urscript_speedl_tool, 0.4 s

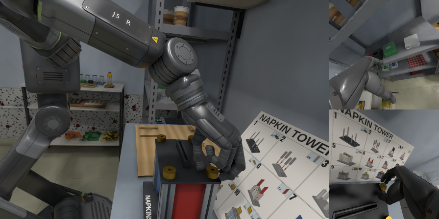R 116 210 303, 0 100 0, 91 0 -42, 29, tips 15 25 124, 24 68 125, 6 70 125, -10 40 66, -22 39 59. L -325 -1 1278, 0 100 0, -89 0 -46, 96, tips 15 12 123, 21 -106 124, 4 -106 125, -13 -107 122, -28 -104 102. Base. Camera 399, 3 30 95, 100 -9 0

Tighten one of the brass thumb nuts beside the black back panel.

speedl(in_tool([-0.002, 0.000, 0.000, 0.01, 0.00, -1.14]), a=5) # right
rq_move(177) # right
set_thumb([-0.001, -0.018, 0.005]) # right
set_index([0.000, 0.010, 0.003]) # right
set_middle([0.000, 0.006, 0.004]) # right
set_ring([0.000, 0.000, 0.004]) # right
set_little([0.000, 0.000, 0.004]) # right
speedl(in_tool([0.000, 0.000, 0.000, 0.00, 0.00, 0.00]), a=5) # left
rq_move(0) # left
set_thumb([0.000, 0.000, 0.000]) # left
set_index([0.000, 0.000, 0.000]) # left
set_middle([0.000, 0.000, 0.000]) # left
set_ring([0.000, 0.000, 0.000]) # left
set_little([0.000, 0.000, 0.000]) # left
set_base([0.000, 0.000, 0.000])
